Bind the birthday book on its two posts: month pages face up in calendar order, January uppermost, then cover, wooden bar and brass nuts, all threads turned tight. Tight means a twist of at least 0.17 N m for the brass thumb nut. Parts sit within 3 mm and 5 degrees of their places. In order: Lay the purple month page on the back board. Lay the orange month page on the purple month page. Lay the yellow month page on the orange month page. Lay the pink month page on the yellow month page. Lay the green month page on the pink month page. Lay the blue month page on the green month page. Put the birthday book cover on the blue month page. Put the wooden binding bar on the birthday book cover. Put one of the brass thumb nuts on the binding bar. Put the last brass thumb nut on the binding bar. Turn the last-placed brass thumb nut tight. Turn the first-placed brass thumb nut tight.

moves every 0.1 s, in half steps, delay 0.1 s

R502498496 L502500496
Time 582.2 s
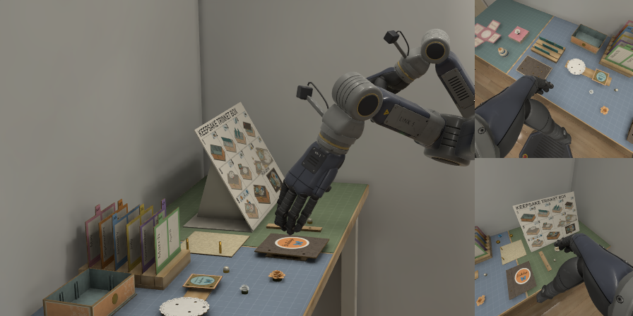C514 R567591720450582472455503589096t515488623i521606624m504606625r487607622l472604602e649613719 L524609602505583555576461551096t515512623i521394624m504394625r487393622l472396602e599587629

R502496496 L502496496
R501486498e500490500 L501488498e500488500
R501476498e501478498 L501476498e500476500
R502466496e501468498 L502468496e500468500
R502458496e499460502 L502460496e500462500
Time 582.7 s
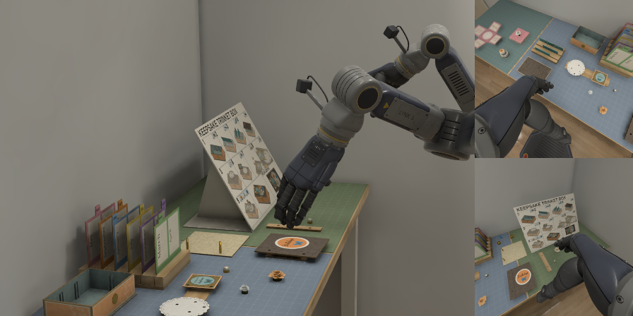C514 R567586720450582472455503589096t515488623i521606624m504606625r487607622l472604602e649608719 L524605602505583555576461551096t515512623i521394624m504394625r487393622l472396602e598582629

R502448496e496452507 L502450496e497454501
R502450496e495454504 L501450498e497456501
R502454496e497458501 L501454498e498458499
R501456498e500460500 L502458496e500458500
R501458498e500460500 L502458496e500458500
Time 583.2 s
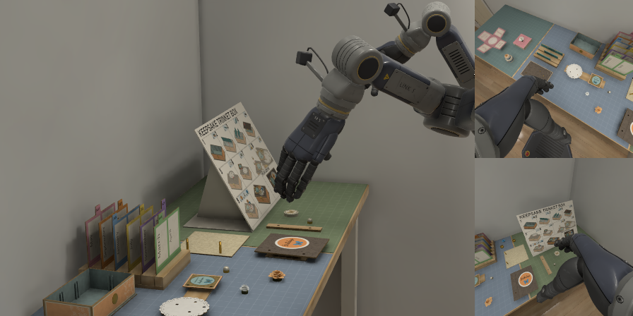C514 R567573720450582472455503589096t515488623i521606624m504606625r487607622l472604602e648595721 L524592602505583555576461551096t515512623i521394624m504394625r487393622l472396602e598570629

R502458496e500460500 L502458496e500460500
R502460496e501462498 L501460498e500462500
R502458496e501462498 L501460498e500462500
R504456497e500460500 L502458496e500460500
R502456496e500458500 L502458496e500458500
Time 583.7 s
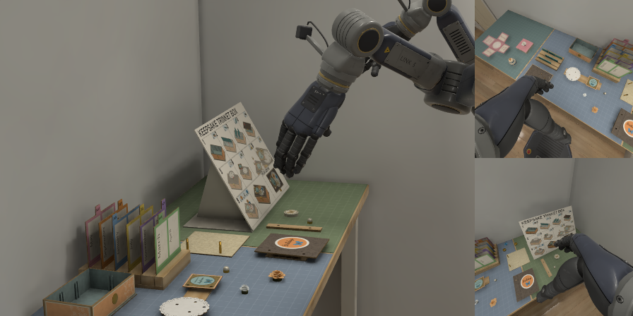C514 R567561720450582472455503589096t515488623i521606624m504606625r487607622l472604602e648584721 L524580602505583555576461551096t515512623i521394624m504394625r487393622l472396602e598559629

R502458496e501460498 L502458496e502458501
R502456496e500458500 L504456497e500458500
R502458496e500460500 L502460496e500460500
R501458498e500462500 L501460498e500460500
R501458498e500462500 L501460498e500460500
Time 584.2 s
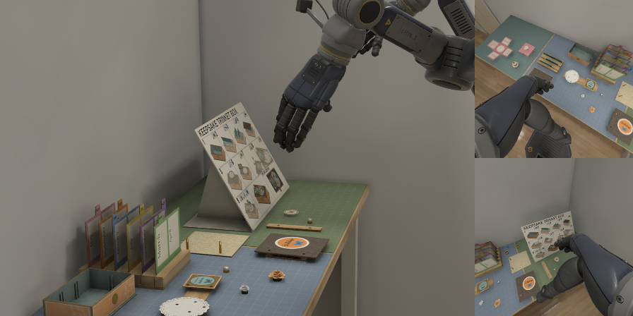C514 R567550720450582472455503589096t515488623i521606624m504606625r487607622l472604602e648572721 L524569602505583555576461551096t515512623i521394624m504394625r487393622l472396602e598547629

R502458496e500460500 L502458496e500460500
R502460496e501462498 L502460496e500462500
R502466496e504468493 L502468496e503464499
R502478496e503480490 L502478496e504474500
R502488496e501492494 Le502488501
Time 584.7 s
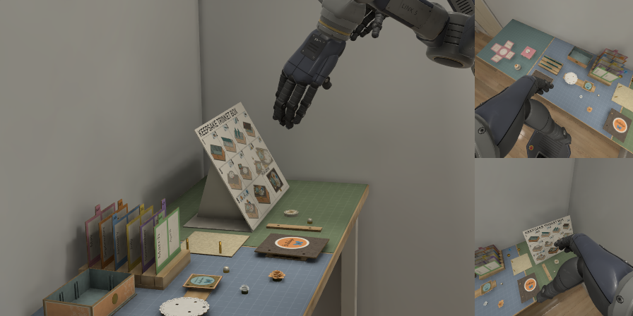C514 R567541720450582472455503589096t515488623i521606624m504606625r487607622l472604602e649563719 L524559602505583555576461551096t515512623i521394624m504394625r487393622l472396602e599537629

Re500498500
hold
R502498496
hold
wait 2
Ri501500500r500487501l500497502
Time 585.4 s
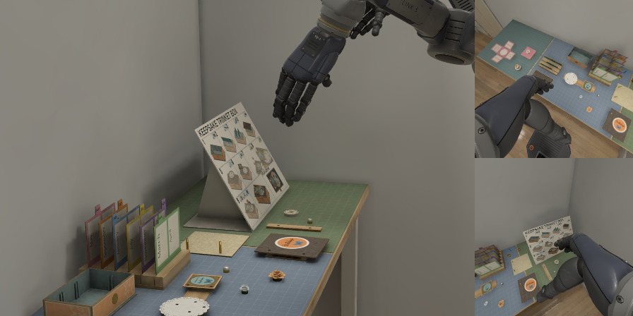C514 R567541720450582472455503589096t515488623i521606624m504606625r487607622l472604602e649562719 L524559602505583555576461551096t515512623i521394624m504394625r487393622l472396602e599537629

Ri502500500m501500500r500460494l502476507
Ri502500500m502500500r502440468l506444494
Rm502500500r503451451l507440465
Rr503478455l504465454
Rl501493468
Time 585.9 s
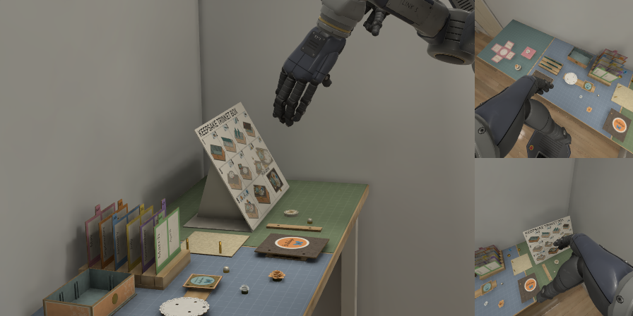C514 R567541720450582472455503589096t515488623i523606624m506606625r490540575l479537574e649562719 L524559602505583555576461551096t515512623i521394624m504394625r487393622l472396602e599537629

Rl500501487
Rr500500498
Rr500500499l501500498 B504500496
Rl500500498 B512499487
B522498476
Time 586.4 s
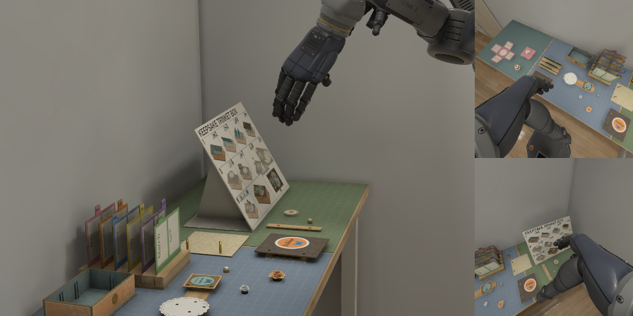C514 R568540721449582473457502590096t515488623i523606624m506606625r490540567l479539560e649562720 L522559604506583555577461550096t515512623i521394624m504394625r487393622l472396602e597537630

Rl500500499 B532498465
B541497457
B547496450
B550495446
B551494444
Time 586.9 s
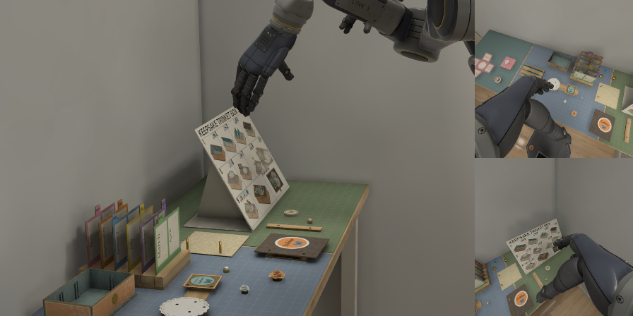C514 R567541741446582482473503596096t515488623i523606624m506606625r490540567l479539560e648562726 L502560634516583553585461536096t515512623i521394624m504394625r487393622l472396602e581537646

B550494445
B547495449
B542496454
B535497462
B526498472
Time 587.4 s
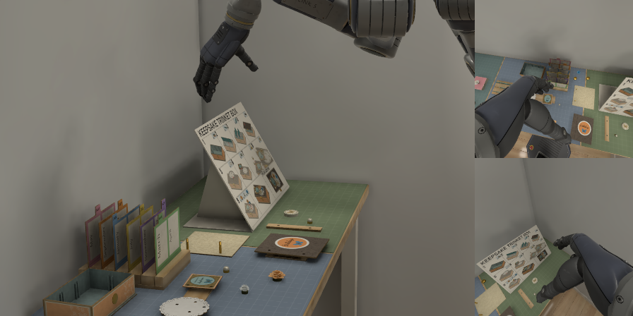C514 R572541764443582493491503600096t515488623i523606624m506606625r490540567l479539560e648562732 L488560670525583549590461520096t515512623i521394624m504394625r487393622l472396602e568537667

B516499483
L505496491
hold
hold
hold
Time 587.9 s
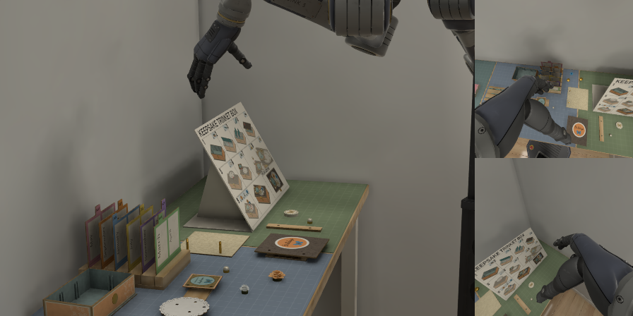C514 R574540766443582495494503600096t515488623i523606624m506606625r490540567l479539560e648562733 L487559675526583549591461517096t515512623i521394624m504394625r487393622l472396602e566537671

hold
R491506500498500499500t500501500i500498501m500499500 L493506501t500499500i500501500m500501500r500501500
R473530483487506502500t500509501i500488501m500491500e497506496 L480518492495506506500t500491501i500509501m500509500r500509500l500507504
R451558463478512504500t500512501i500486501m500488500e492514494 L466532482492512511500t500488501i500513501m500512500r500512500l500509505
R442570456472514506500t500514501i501489500m500488500e477526492 L460540477491514513500t500485501i500514501m500512500r500512500l501509504
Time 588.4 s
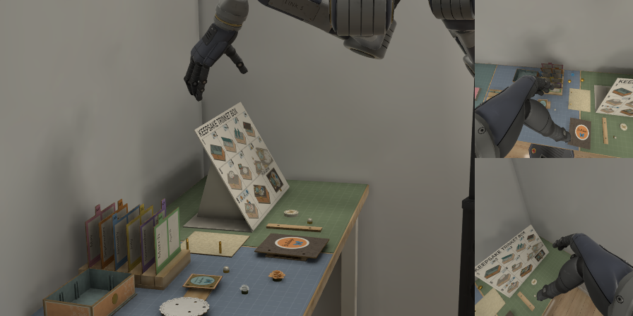C514 R567548763441580490499512599086t515496624i523594626m506598625r490540567l479539560e647564733 L482563674525586544593466514086t515504624i521404625m504402625r488402622l472401605e563540670

R439570457472514506500t500510500i501490499m500488500 L458540476488514514500t500487500i500512500m500512500r500512500l501510504
R440570460472512506500t500507500i500489500m500488500 L457540480488514514500t500488500i500511500m500512500r500512500l500508502
R442572460472512506500t500508500i500488500m500488500 L457542482491514513500t500487500i500511500m500512500r500512500l500513501
R442574460470514505500t500511500i500488500m500488500e460538477 L459542483490514515500t500488500i500511500m500512500r500512500l500512500
R440572460471514503500t500511500i500488500m500488500e463534476 L460540481488514514500t500490500i500512500m500512500r500512500l500512500
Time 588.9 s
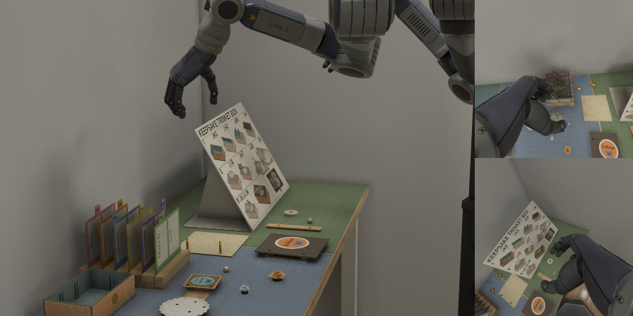C514 R550568752435572476510539592052t515511625i524577625m506579625r490540567l479539560e636575728 L470575669519593532598479504047t515483625i521423626m504421625r488421622l473420609e556550668

R441572458473514504500t500510500i500488500m500488500e464534470 L459540479488512514500t500491500i500513500m500512500r500512500l500512500
R441572458472514506500t500510500i500489500m500488500e467536465 L459542479491512513500t500491500i500513500m500512500r500512500l500512500
R443572459472514506500t500510500i500494500m500495500e467534465 L459542479491514513500t500490500i500507500m500507500r500505500l500505500
R443572459472514506500t500511500i500497500m500495500e466530462 L460540481490514515500t500496500i500504500m500505500r500505500l500505500
R442572460472512506500t501507498i499495498m500495498r500500499e464530456 L460542481488514514500t500496500m500504500r500504500
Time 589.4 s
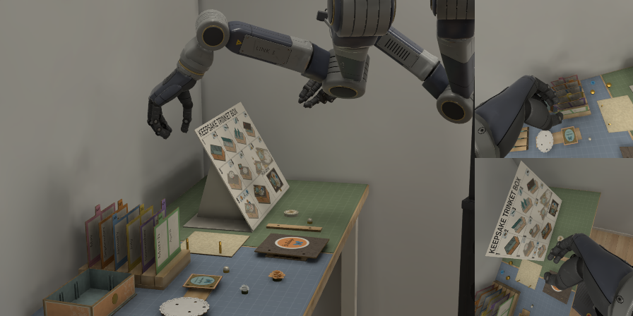C514 R533588741428561467518563576022t515527625i524563626m506565626r490540567l479539560e626585718 L458587664510598519599492492018t515470625i521438626m504436625r488435622l472434609e551560663

R442572460473512504500t500502500i500499500m500497500 L460542481488514514500t500498499i500503499m500501499
R443572459473514504500t500505498i500497499m500498499 L458542480490514515500t501490497i500506498m500503499
R443572459472514506500t501515496i499494499m500494498r500500498l500501498 L460542481491514513500t500498500i500500499m500501500
R443574459472514506500t500501500i499500500m500499500r500501500l500501500 L463544481491512513500i500498501
R443574459472514506500t500505499i500498499m500497499r500501499l500500499e480504492 L465546481491512513500i500497501e487526477
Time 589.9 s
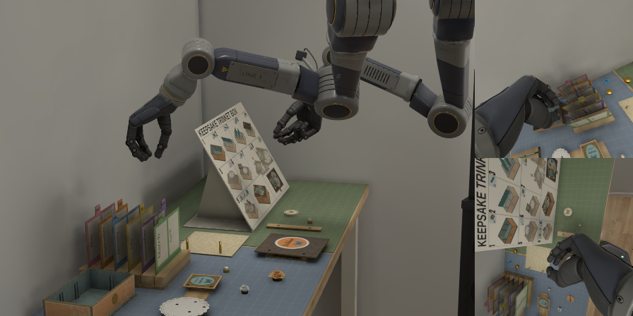C514 R516608729421548462523582553003t516539622i523557624m506558624r490540565l478539558e619590708 L446600659499600508598503479011t515466624i521440625m504439625r488439622l472436609e546569656

R442572460472514506500t499492503i501505502m500504502r500500501l500500501 L470550484492510511500
R442572460472514506500i501504501 L477554488493508510500
R445574462473514504500 L484558492495506506500
R451578465475512505500 L489562492497504505500
R464586474482508504500 L494562495
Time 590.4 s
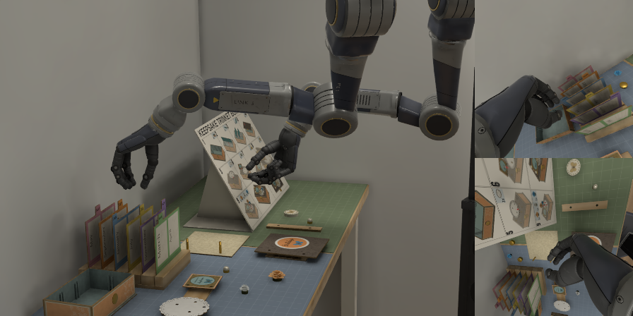C514 R500629719414534461524593527015t515532625i524562625m506562626r490540566l478539559e612590708 L440616656492600502595508471013t515467624i521439625m504439625r488439622l472436609e544576649

R477586483489506503500e479494509 L499558497e503512486
R490552493495504502500 L503534499500500500500
R499516502
hold
hold
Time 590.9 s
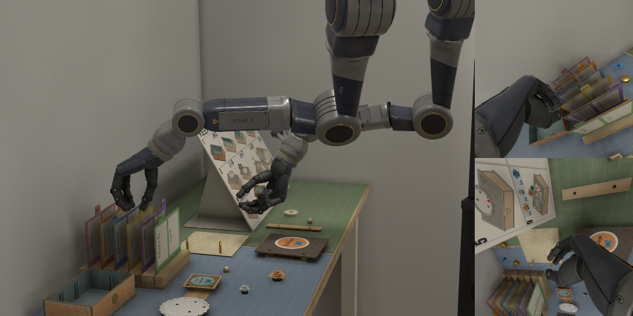C514 R496642717413530462524595521016t515532625i524562625m506562626r490540566l478539559e609590709 L439624656492600502595508471013t515467624i521439625m504439625r488439622l472436609e545578647

hold
hold
R502496496
L502498496
hold
hold
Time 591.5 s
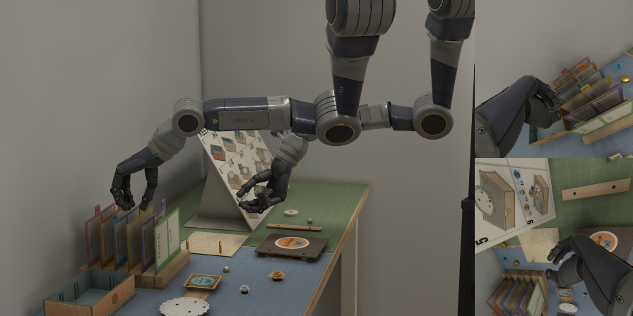C514 R496641717413531462524595521016t515532625i524562625m506562626r490540566l478539559e609590709 L439623655492600502595508471013t515467624i521439625m504439625r488439622l472436609e545578647

hold
L507520499
L511542501502500501500
L508544502
L504536500
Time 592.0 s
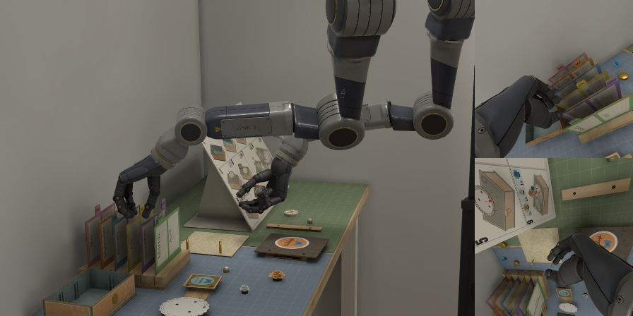C514 R496641717413531462524595521016t515532625i524562625m506562626r490540566l478539559e609590709 L441630656492600503595509471013t515467624i521439625m504439625r488439622l472436609e547580644

L503526499
R503498499 L502520496
L503512499
hold
hold
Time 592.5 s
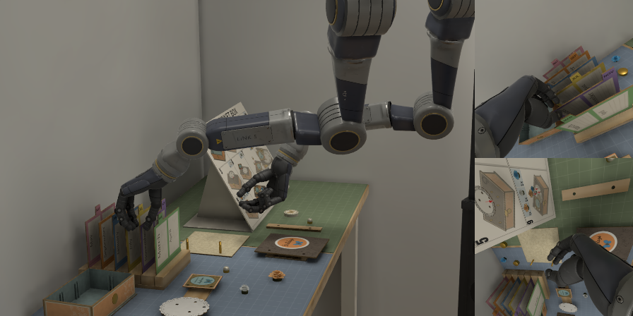C514 R497641717413531462524595521016t515532625i524562625m506562626r490540566l478539559e609590708 L441635656491600503595509472013t515467624i521439625m504440625r488439622l472436609e547581642

L501502498
R500498500500498500500 Lt500496500i500504500m500504500r500505500l500504500
R507488504506494501500 Lt500495500i500505500l500505500
R513478509512490502500 L503504499t500495500i500505500m500504500r500506500l500505500
R515474510514488503500 Lt500495500i500505500m500504501r500506500l500505500
R516474508514486503500 Lt500501500i500505500m500504501r500505500l500505500
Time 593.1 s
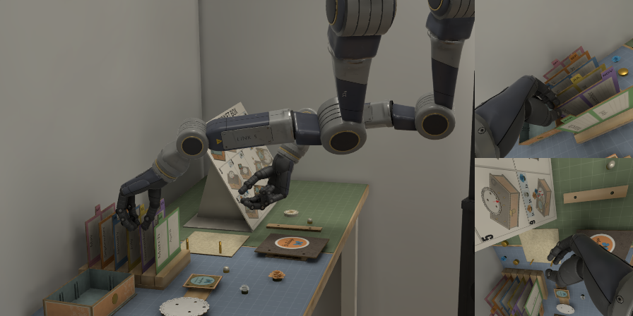C514 R498638718414532459522594528016t515532625i524562625m506562626r490540566l478539559e611590708 L441635656491600503595510472004t515463625i521445626m504444625r487445622l472442609e547581642

R515476510513486505500 Lt500501500i500505500m500505500l500505500
R516476513512486504500 Lt500495498i500502499m500500499r500504500l501505500
R517474511512488502500 Lt501486496i499504497m500500498
R518474509514488503500 L501494498t502480493i499508496m500502498
R516474508514486503500 L502478496t502479492i499509495m500503498
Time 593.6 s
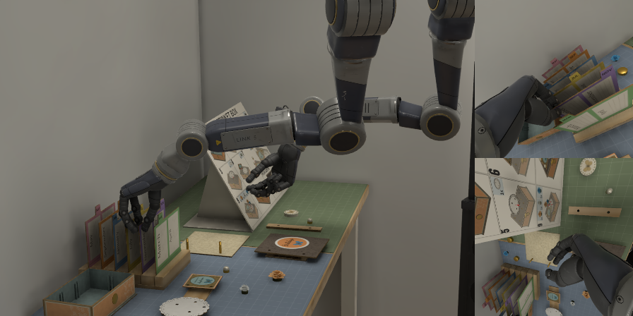C514 R503631721419535453515590542016t515532625i524562625m506562626r490540566l478539559e615591706 L441636656492600503595509471000t515461624i521448626m504447624r487451622l473449609e547581642

R515474510514486503500 L501458498i499512495m500505498l500501500
R517474511514488503500 L501444498t502483493e498484521
R515474510513488505500e511498508 L501432498m501506497e495480527
R515474510513486505500 L501416498i500513494e491476529
R517476511512486502500 L501402498e488472532
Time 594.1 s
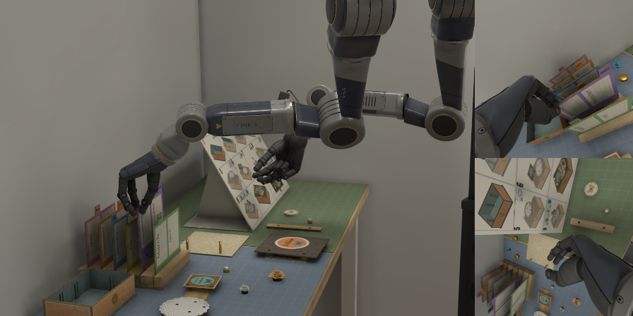C514 R507625724424539448505583555016t515532625i524562625m506562626r490540566l478539559e618590707 L441622656491600503595509471000t515459624i520447626m504447624r487452622l473450609e546577648

R518474509512488502500 L501394498e483466536
R515474510514488503500 L504396502e481462537
R516474508514486503500 L516412517496508495500e484462535
R515474510514486503500 L529434535491518491500
R515474510514486503500 L542466554490524486500
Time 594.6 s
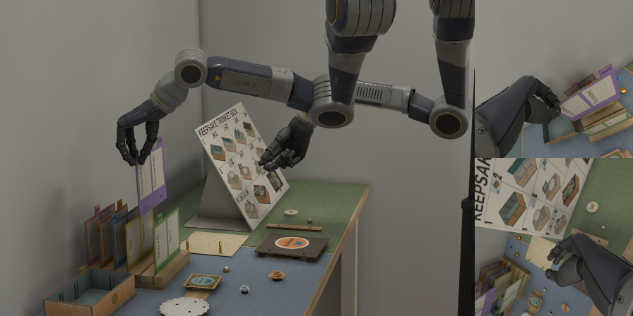C514 R512618728430545444496575566016t515532625i524562625m506562626r490540566l478539559e621590708 L443596659494600501594506467000t515459624i522447625m504447624r487452622l473450609e543568657

R516474508513486505500 L552496565488528485500
R517474511512488504500 L553510571488530485500
R518476509512488502500 L556512570487532482500e510484514
R516474508514488503500 L554510569487532482500e507478517
R514474507514486503500 L554510569489530483500e506480514
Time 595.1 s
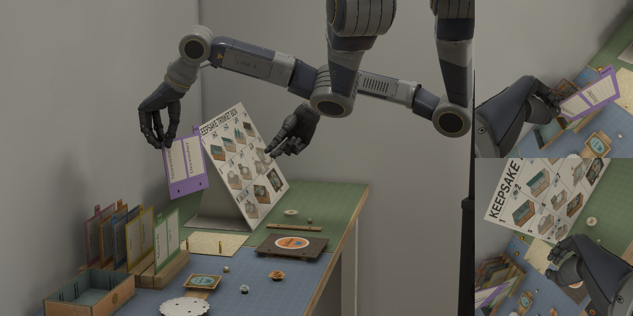C514 R516612731436550442485566573016t515532625i524562625m506562626r490540566l478539559e623589710 L458595677508599488581487443000t515459624i522447625m504447624r487452622l473450609e546564660

R516474508514486503500 L554510569488530485500e502482513
R515474510514488503500 L554510569486530484500e500480513
R515474510514488503500 L554510569486530484500e494476515
R514476507512486502500 L554510569489530483500e492476516
R513476505512486504500 L556510570489530483500e487474516
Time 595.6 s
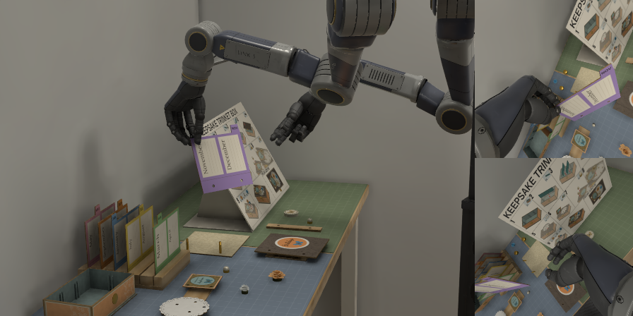C514 R520605734442556441474555579016t515532625i524562625m506562626r490540566l478539559e626587713 L473598697517594471558467425000t515459624i522447625m504447624r487452622l473450609e546558664

R511480501513488505500 L552518565488530485500e484474514
R498498487512490504500 L540546548490524488500e484490505
R483514476508492502500 L527570530496514491500e484506496
R484512478 L514552512498506495500
L504518500
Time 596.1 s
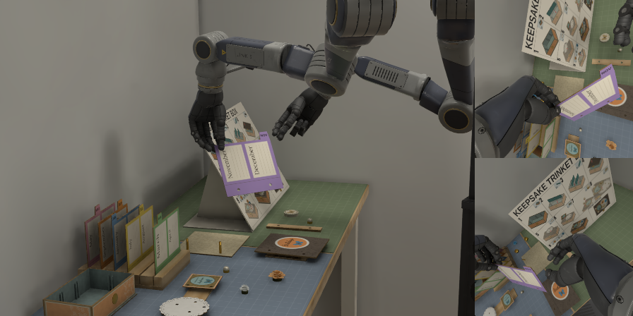C514 R520604732446560441465547581016t515532625i524562625m506562626r490540566l478539559e626587712 L484609710521589459536454419000t515459624i522447625m504447624r487452622l473450609e543556665

hold
hold
L501498498502500501500
L499498497
hold
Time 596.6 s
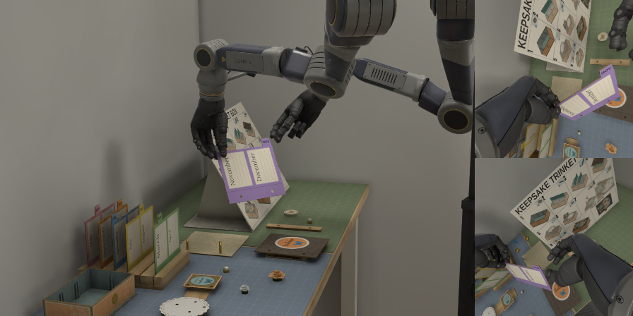C514 R520604732446560441465547581016t515532625i524562625m506562626r490540566l478539559e626587712 L484610711520589459536455419000t515459624i522447625m504447624r487452622l473450609e543557665

R500500496
hold
Lt502484494i498512495m500507497
hold
hold
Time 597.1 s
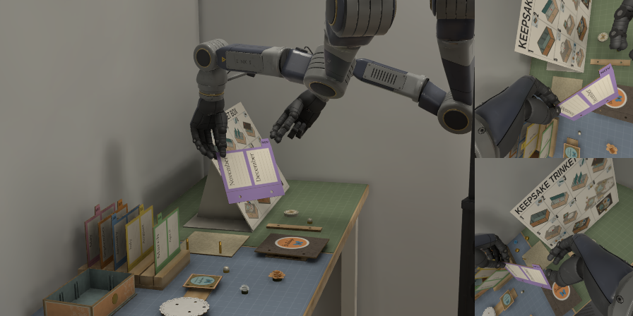C514 R520605732446560441465547581016t515532625i524562625m506562626r490540566l478539559e626588712 L484610711520589459536455419000t515459624i520447625m504448624r487452622l473450609e543557665

R494502481500506496500
R488508467501510494500
R482516466
R479522471501502498500
R480524474
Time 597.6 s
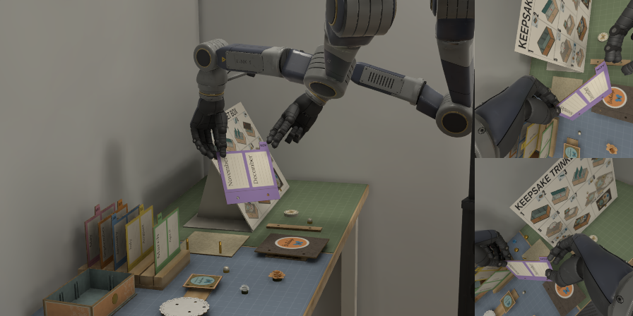C514 R516608726445562444470548583016t515532625i524562625m506562626r490540566l478539559e624589709 L484610710520589459536455419000t516459624i520447626m504449624r487452622l473450609e543557665

R481522476
R488512485e495498504 Lt501483493i500514494m500503498
hold
hold
hold
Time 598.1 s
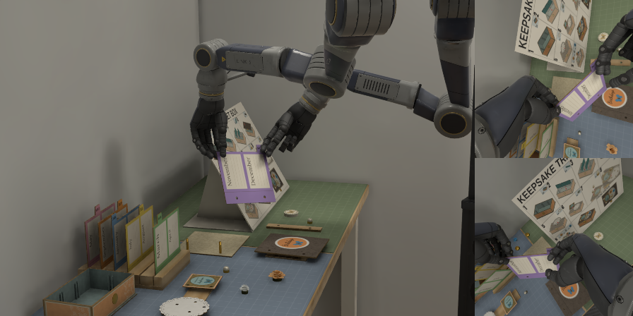C514 R513611723445562444470548583016t515532625i524562625m506562626r490540566l478539559e622589708 L484610711520589459536455419000t516459624i519446626m504449623r487452622l473450609e543557665

R500500496t500506500i500496500m500495500
hold
Rt500506500i500495500m500494500 Lt500484494
Rt500506500i500495500m500494500
Rt500506500i500495500m500494500
Ri500495500
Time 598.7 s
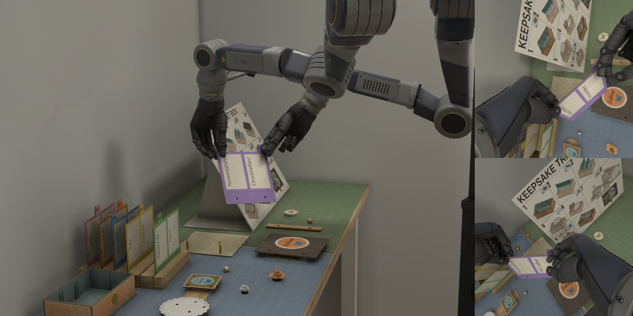C514 R513611723445562444470548583000t515540625i524555625m506554626r490540566l478539559e622589708 L484610711520589459536455419000t515459624i519446626m504449624r487452622l473450609e543557665

Rt500504499i499499500m500498499
Rt501510496i499496498m500495497r500500499l501500499
Rt502517493i498493497m499492496r500500497l501500497
R504496500t501513495i499495498m500494497r500500498l501500498
R516482513t500503498i499500499m500501498
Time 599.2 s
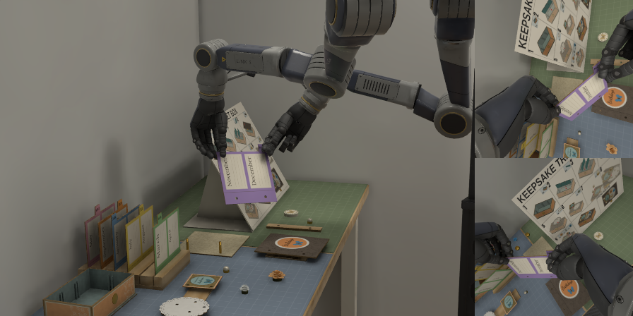C514 R513611723445562444470548583000t515545624i524552625m506551625r491540563l479539557e623589708 L484610711520589459536455419000t515459624i519446626m504448624r487452622l473450609e543557665

R526470523t500491500i500509501m500509500r500500502l500500502
R531466527t500485500i500510500m500513500 Lt499484493
R526472527499498502500t500486501i500510500m500511501
R513490527500492509500l500500501e514492512
R500508527499486515500e513494509
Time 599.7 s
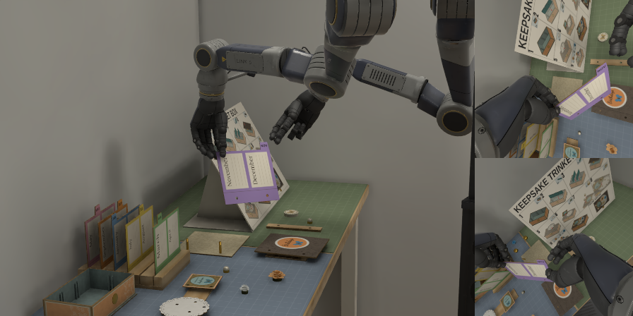C514 R519605731445561443467547582019t515530624i523564625m506564625r491540565l479539559e626588710 L484610711520589459536455419000t514459624i519447625m504448624r487452622l473450609e543557665

R492522525498482521500e507496508
R488524523499484520500
R494514512499492511500
hold
hold
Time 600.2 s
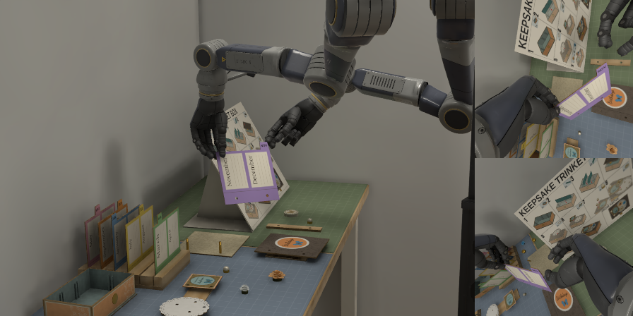C514 R517609736444553436452543577021t515529624i523565625m506565625r491540565l479539559e627587712 L484610711520589459536455419000t514459624i519447625m504448624r487452622l473450609e543557665

hold
hold
R503498477503508495500t500498500i500501500m500502500
R502498458507516490500
R492504455505512494500
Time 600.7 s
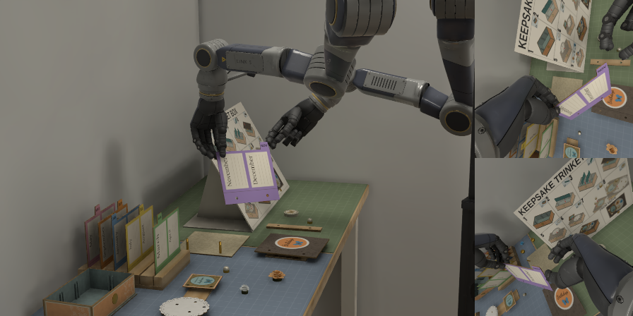C514 R517609732442556441459543580023t515528624i523565625m506566625r491540565l479539559e627590706 L484610711520589459536455419000t514459624i519447625m504448624r487452622l473450609e543557665

R481516463
R475524469501502498500
R478524473
R486514484500500500500
hold
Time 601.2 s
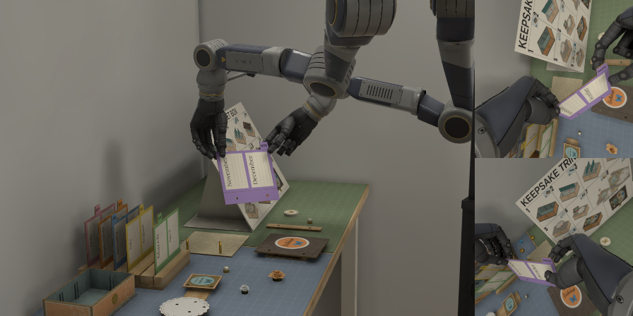C514 R512614724442557442461543582024t515528624i523566625m506566625r491540565l479539559e624591702 L484610711520589459536455419000t514459624i519447625m504448624r487452622l473450609e543557665

R502498496
hold
hold
hold
R499500497t500505500i500497500m500495500
hold
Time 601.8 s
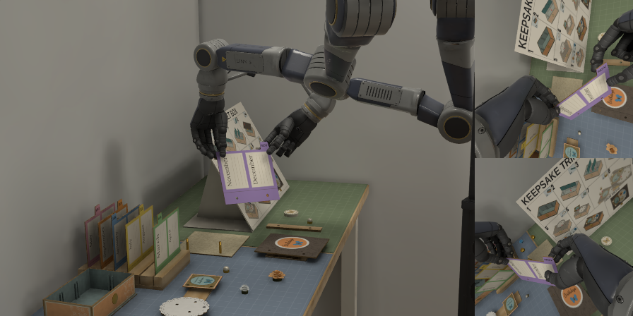C514 R512614724442557442461543582024t515528624i523566625m506566625r491540565l479539559e624591702 L484610711520589459536455419000t514459624i519447625m504448624r487452622l473450609e543557665

R500500496i500496500m500495500
Rt500504500i500496500m500495500
Rm500495500
Rt499504500i500496500m500495500
Rt499504500i500496500m500495500
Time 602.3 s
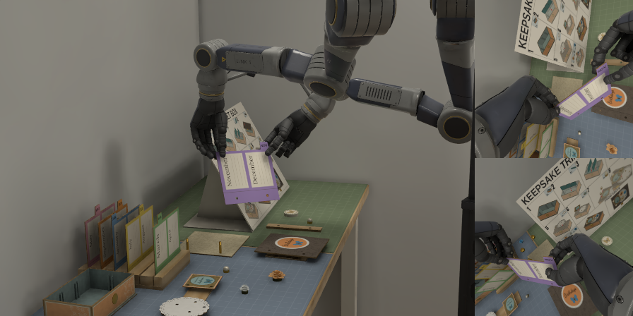C514 R512614724442557442461543582009t516535624i523560625m506558625r491540565l479539559e624591702 L484610711520589459536455419000t514459624i519447625m504448624r487452622l473450609e543557665

Rt500504500i500496500m500495500
Rt500504500i500496500m500495500
Rt500504500i500496500
Rt500499500i500496500m500500499 Lt499488496i500510496m501503499
Rt501504498i500499499m500497498 L501498498t500496499i501504499m500501500
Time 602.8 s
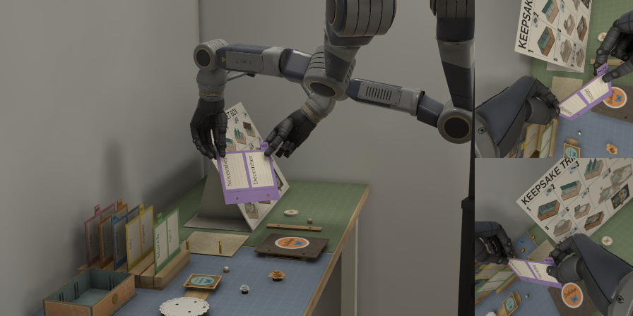C514 R512614724442557442461543582000t515538625i523554625m506553626r491540565l479539559e624591702 L484610711520589459536455419000t514459624i519447625m504448624r487452622l473450609e543557665

Rt501512496i499497498m499493497r499500498l500500498 L501496498t500501500i500499500m500499500r500499500l500499500
Rt502520493i498494497m499490496r500500497 L498492499t500502500i500498500m500498500r500497500l500497500
Rt502520492i498493497m499490495r500500497l501500497 L497490501t500503500i499497500m500497500r500496500l500496500
Rm499489494r500500497 L495478504t500504500i499496500m500496500r500495500l500495500
R499500497498502499500i499492497r500500497l501501498 L491466509t500505500i500495500m500495500r500489500l500491500
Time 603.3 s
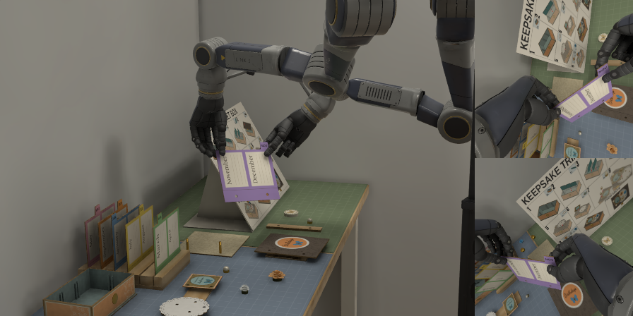C514 R512614724442557442461543582000t515541624i523553625m506552626r490540562l479539557e624591702 L483609711520589459536455419004t514462624i519443626m504444624r488448622l473447609e542555665

R493508492490510497500r500500497l500500498 L479462505503494504500i501496500r500492500l500493500
R487518486480518494500r500500497l500500498 L465466493506488505500t501502500i502498500m500497501r500494500l500493500
R482522482474522493500 L449484473509482509500t501501500
R481522481474522493500r500501498l500501498 L435500455511476513500
R481522481474522493500 L430508443512472515500e493522487
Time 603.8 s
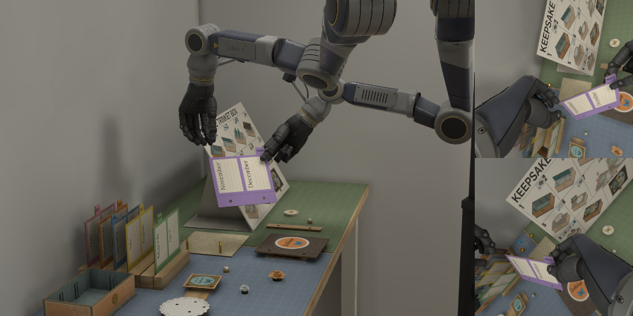C514 R508618722436551442474557578000t515541624i524553625m505551625r490540559l479540554e620592702 L474602710519592466547461421012t515467624i521439626m504439625r487439622l473437609e539555665

R482520484475524492500 L429510442512472515500e490518488
R483520484475524492500r499501499l500501498 L429512442512472515500e487518486
R484522483476522494500 L429512442512472515500
R484522483476522494500 L429512442512472515500
R482522482474522493500t501518493r500501499 L430510443512470515500
